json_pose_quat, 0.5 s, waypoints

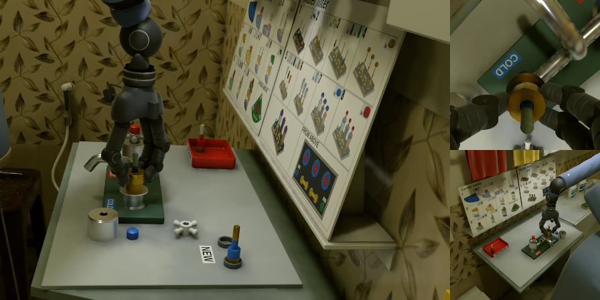R 547 -88 95, 0 0 -100, 50 86 -1, 31, tips 0 -27 176, 15 26 178, -15 25 178. Camera 816 -1072 510, -9 94 -33, 99 13 10
{"arm": {"position": [0.547, -0.088, 0.095], "rotation": [0.001, -0.262, -0.965, 0.003], "gripper": 0.031, "thumb": [0.000, -0.027, 0.176], "index": [0.015, 0.026, 0.178], "middle": [-0.015, 0.025, 0.178]}}

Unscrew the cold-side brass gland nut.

{"arm": {"position": [0.549, -0.088, 0.095], "rotation": [0.002, 0.205, -0.979, 0.001], "gripper": 0.015, "thumb": [0.000, -0.005, 0.168], "index": [0.015, 0.008, 0.172], "middle": [-0.015, 0.008, 0.172]}}
